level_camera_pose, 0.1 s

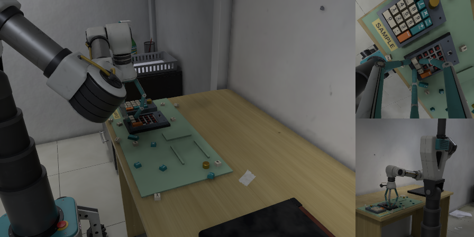R -183 489 943, 3 100 -2, 80 -3 -60, 27, tips 0 -19 199, 18 10 200, -17 9 199. Base. Camera 528, -1 47 88, 100 2 0
R454622486503600498580497440027t500500500i500500500m500500500 B500500500

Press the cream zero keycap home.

R454622486503600498580497440031t500498501i501501500m498502501
